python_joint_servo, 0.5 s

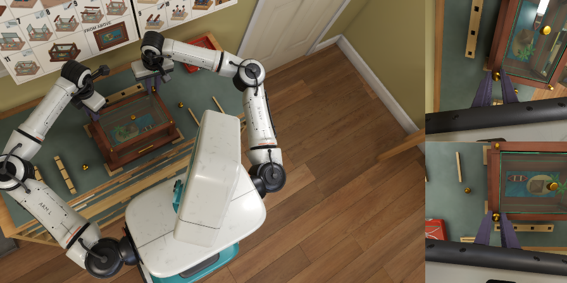R joints 102 20 -94 74 -79 93 -123, 534 -97 169, 0 0 -100, 6 100 0, 18. L joints 98 27 -87 82 -84 97 -8, 518 132 169, 0 0 -100, -89 -45 0, 19. Torso joints 384. Base. Camera -20 146 1237, 24 -30 -92, -45 -87 17
right.servo_j([1.779, 0.346, -1.644, 1.289, -1.380, 1.624, -2.141])
right.gripper.move(0.018)
left.servo_j([1.705, 0.476, -1.520, 1.429, -1.466, 1.698, -0.143])
left.gripper.move(0.019)
torso.move(0.384)
base.move(0.000, 0.000, 0.000)

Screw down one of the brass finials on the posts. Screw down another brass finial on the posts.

right.servo_j([1.801, 0.346, -1.680, 1.292, -1.352, 1.601, -1.152])
right.gripper.move(0.000)
left.servo_j([1.680, 0.475, -1.483, 1.428, -1.490, 1.722, -1.135])
left.gripper.move(0.000)
